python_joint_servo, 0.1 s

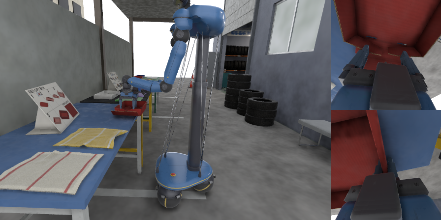R joints -9 4 90 -3 -94 12, 457 -169 820, 1 -6 -100, -6 -100 6, 14. L joints -15 9 93 0 -102 -77, 478 110 874, 1 0 -100, -100 4 -1, 92. Torso joints 751. Base. Camera 196 1505 1232, -2 -97 -26, -100 1 3
right.servo_j([-0.155, 0.074, 1.566, -0.056, -1.645, 0.209])
right.gripper.move(0.014)
left.servo_j([-0.259, 0.164, 1.625, 0.000, -1.783, -1.353])
left.gripper.move(0.092)
torso.move(0.751)
base.move(0.000, 0.000, 0.000)

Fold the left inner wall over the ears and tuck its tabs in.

right.servo_j([-0.160, 0.084, 1.508, -0.078, -1.615, 0.209])
right.gripper.move(0.000)
left.servo_j([-0.259, 0.164, 1.603, 0.003, -1.767, -1.349])
left.gripper.move(0.094)
torso.move(0.750)
